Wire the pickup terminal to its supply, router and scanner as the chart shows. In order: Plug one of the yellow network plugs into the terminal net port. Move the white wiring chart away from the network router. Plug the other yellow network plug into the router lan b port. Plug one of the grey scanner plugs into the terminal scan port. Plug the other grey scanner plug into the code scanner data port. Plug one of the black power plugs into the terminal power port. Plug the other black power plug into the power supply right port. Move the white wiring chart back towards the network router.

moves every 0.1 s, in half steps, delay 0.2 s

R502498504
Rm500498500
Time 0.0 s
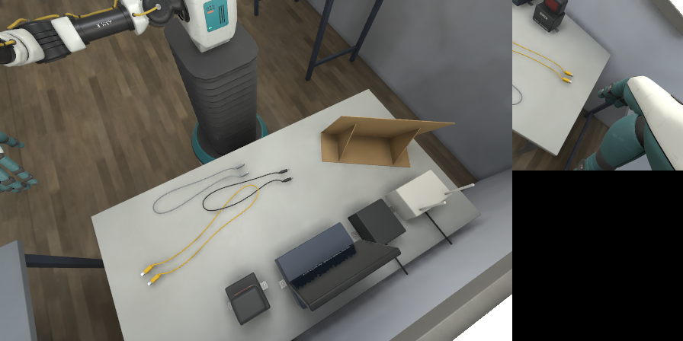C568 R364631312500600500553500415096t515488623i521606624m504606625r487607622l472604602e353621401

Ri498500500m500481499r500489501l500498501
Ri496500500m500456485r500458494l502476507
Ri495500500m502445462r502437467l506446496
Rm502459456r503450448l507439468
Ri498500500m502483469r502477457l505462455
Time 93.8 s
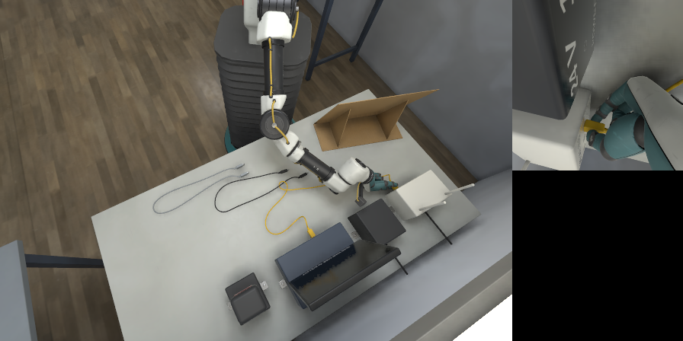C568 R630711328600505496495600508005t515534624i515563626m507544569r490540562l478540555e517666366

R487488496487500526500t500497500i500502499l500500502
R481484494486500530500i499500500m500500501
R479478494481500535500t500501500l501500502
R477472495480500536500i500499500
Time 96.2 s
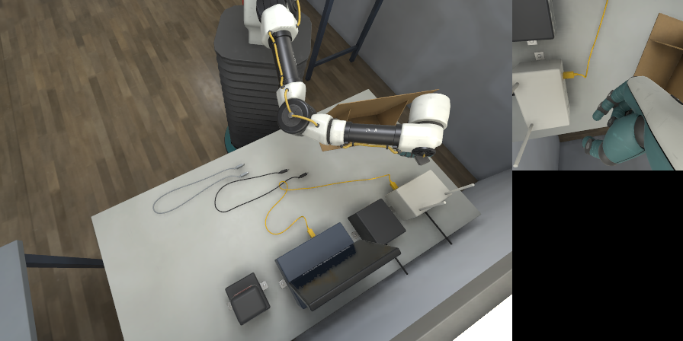C568 R627658336585552490454583532013t515527624i515567625m507544574r490540566l479539560e530640354

R506426505535518480500
R506426505533516482500
R506426503532516480500
R507426504533516479500
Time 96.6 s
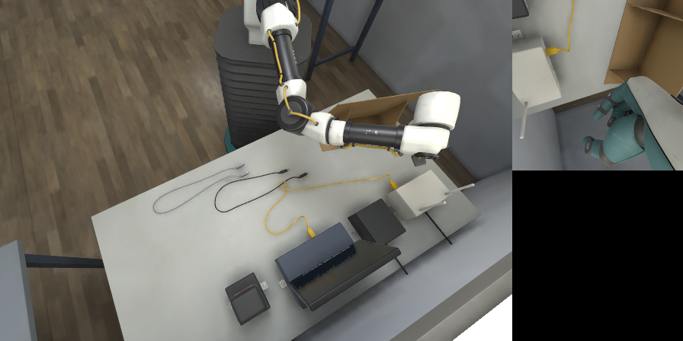C568 R628646337589544490467579552013t515527624i515567625m507544574r490540566l479539560e530637353

R506428503533516479500
R506428503533516482500
R506428503533516482500
R506430503533514482500
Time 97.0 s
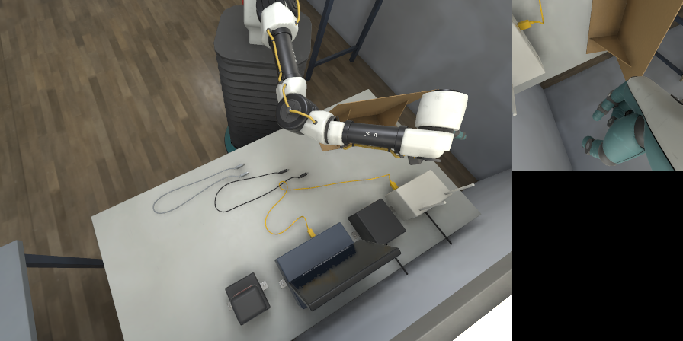C568 R630631337594534489485566573013t515527624i515567625m507544574r490540566l479539560e529633352

R504440501526512483500
R503452503521508487500
R502474504
R500488503506502497500
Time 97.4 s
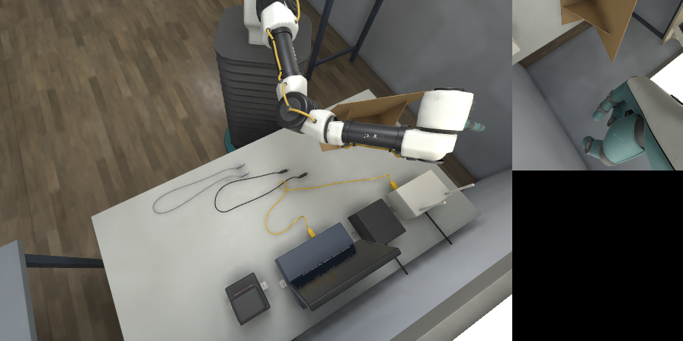C568 R631621336595527487497553584013t515527624i515567625m507544574r490540566l479539560e529632352

hold
hold
hold
hold
hold
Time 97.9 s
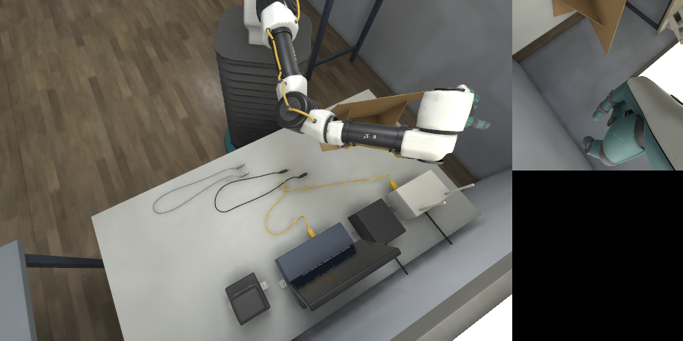C568 R631619336596526486499550586013t515527624i515567625m507544574r490540566l479539560e529632352

R497496503
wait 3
B499499499
B497497497
R497496503 B494494495
B490490492
B486486488
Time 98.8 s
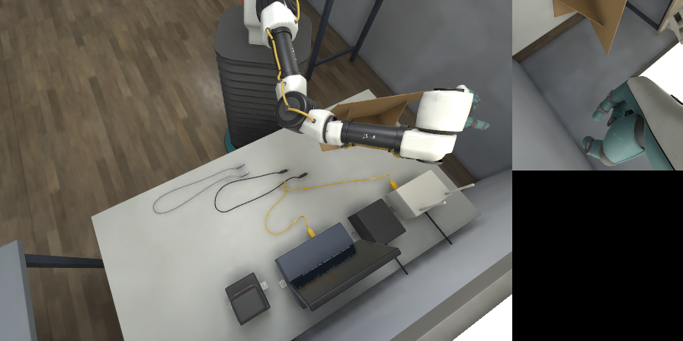C568 R630619335596526486499550586013t515527624i515567625m507544574r490540566l479539560e527631351

B483483485
B481480482
B478477480
B475475478
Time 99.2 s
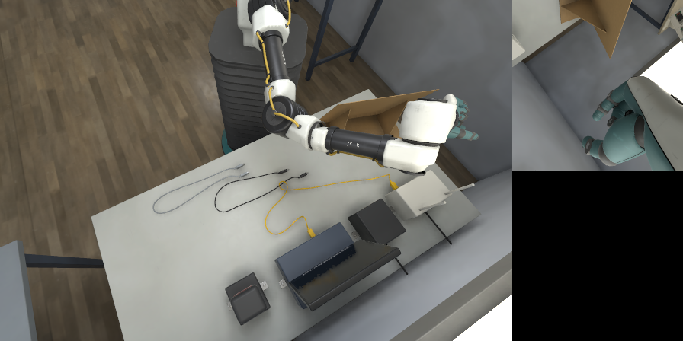C568 R618619326595526483502550586013t515527624i515567625m507544574r490540566l479539560e514631344

B473474477
B471472475
B469470473
B468469472
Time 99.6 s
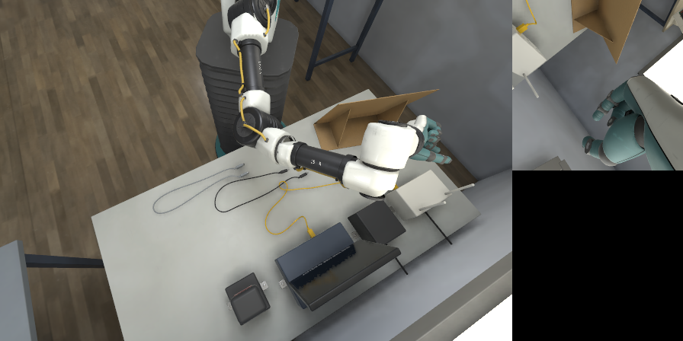C568 R599619313594526477507550586013t515527624i515567625m507544574r490540566l479539560e499631338

B467468471
B467468471
B468468471
B468468471
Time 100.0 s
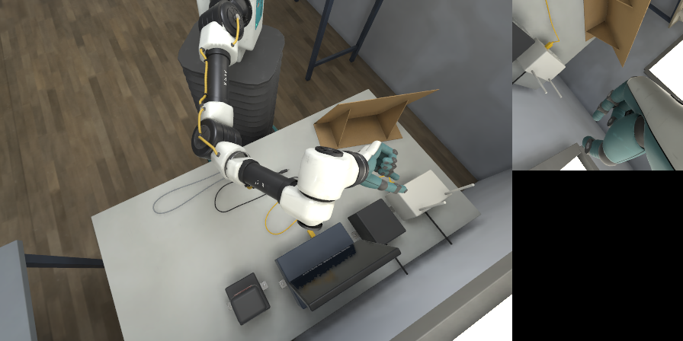C568 R571619296592526470514550585013t515527624i515567625m507544574r490540566l479539560e473631328

B468468472
B469470474
B471472475
B473474476
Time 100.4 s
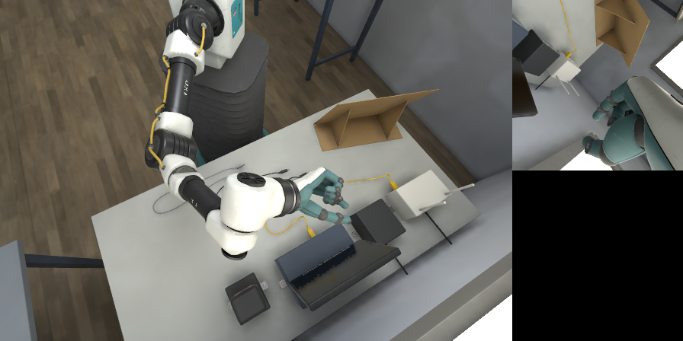C568 R537619279589526462522550584013t515527624i515567625m507544574r490540566l479539560e440631320

B475475478
B478477480
B481480483
B484484485
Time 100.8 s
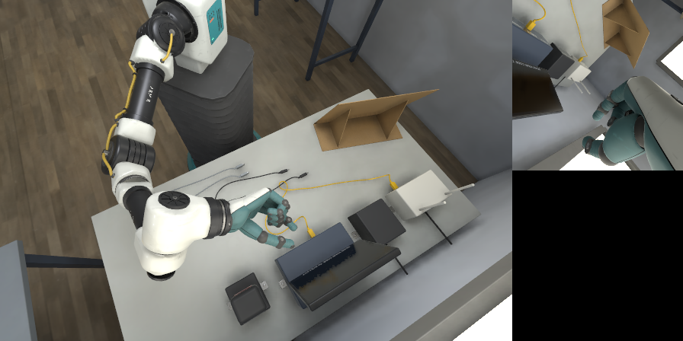C568 R511618269586525456527550582013t515527624i515567625m507544574r490540566l479539560e418631316

B487487488
B490490491
B494494495
hold
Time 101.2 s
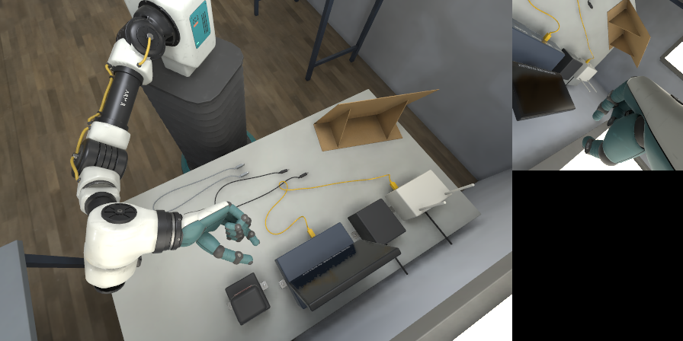C568 R496618263584525452531550581013t515527624i515567625m507544574r490540566l479539560e406631314

hold
hold
hold
hold
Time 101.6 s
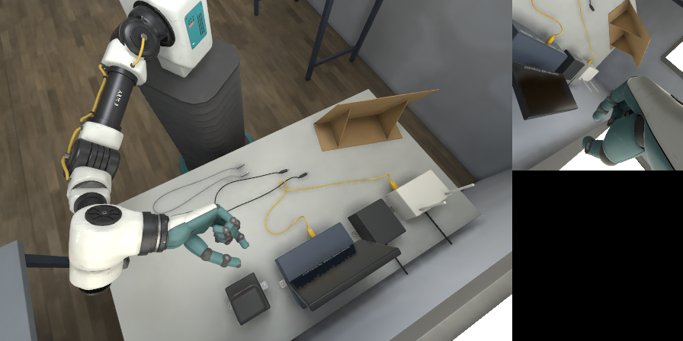C568 R494618263584525452531550581013t515527624i515567625m507544574r490540566l479539560e405631314

hold
hold
hold
hold
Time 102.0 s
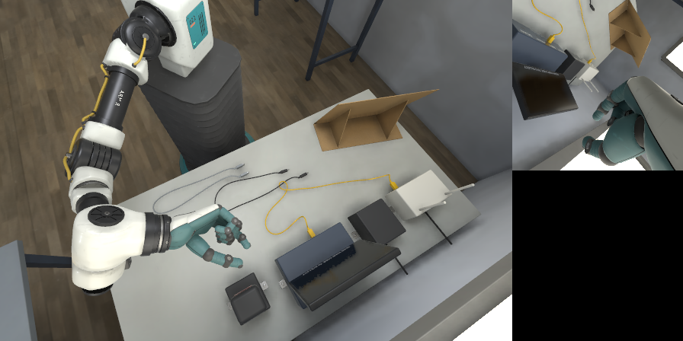C568 R494619262584526452531550581013t515527624i515567625m507544574r490540566l479539560e405631314

R504508507508502497500
R510520510518506495500
R516536515528510493500
R519544518535512492500
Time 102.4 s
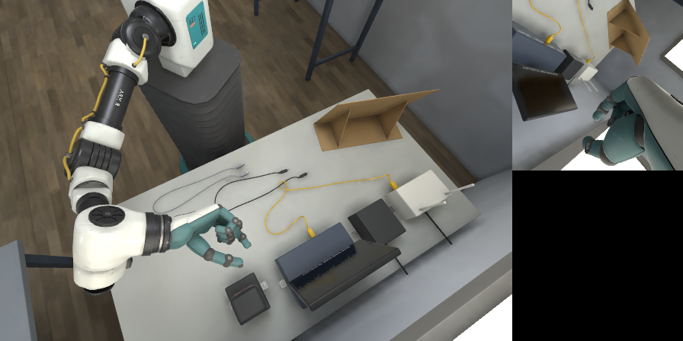C568 R495621263583527452533546583013t515527624i515567625m507544574r490540566l479539560e404632315

R520550519539512490500
R520550519541512489500
R521550522539512490500
R521550522539514490500
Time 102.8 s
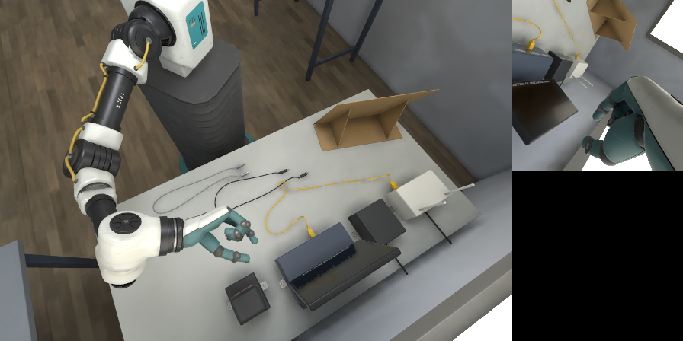C568 R498629265582533452541526588013t515527624i515567625m507544574r490540566l479539560e402635316

R519550523539514490500
R516550523539514490500
R515548525539514490500
R515548525539516490500
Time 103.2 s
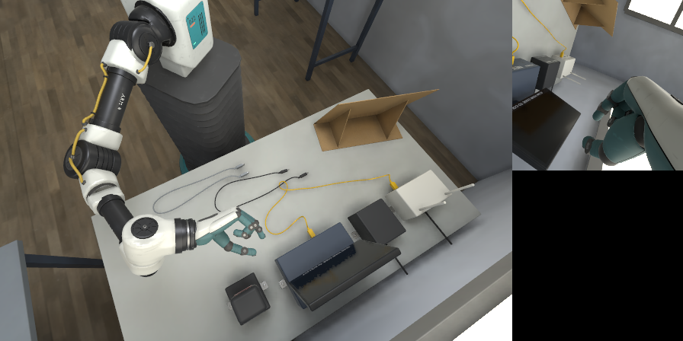C568 R502640270580541455550497586013t515527624i515567625m507544574r490540566l479539560e398640319

R515548528538516489500
R512548528538516492500
R511548529538516492500
R511548529538516492500
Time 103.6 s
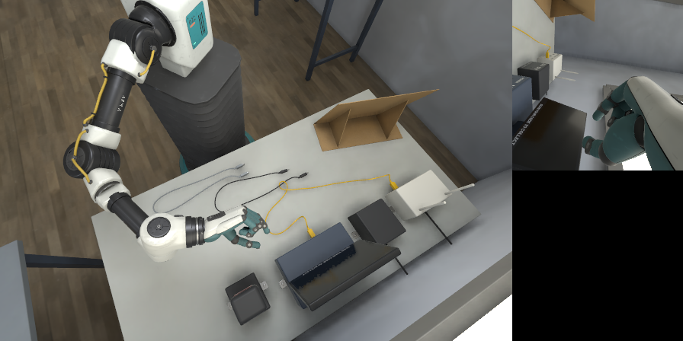C568 R505651274578547458558472577013t515527624i515567625m507544574r490540566l479539560e394644321

R511548532538518492500
R511546532538518492500
R508548535538520492500
R507548537537520493500
